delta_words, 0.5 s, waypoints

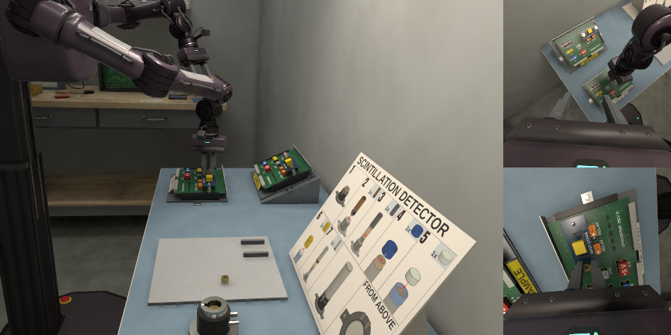R -125 454 1295, 0 100 0, -100 0 8, 14. L -164 182 1482, 42 87 -27, -55 0 -84, 60. Base. Camera 1321, 1 32 95, 100 -4 0

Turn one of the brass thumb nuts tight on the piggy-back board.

R left 1 cw 62 close 4 L right 0 B500500500
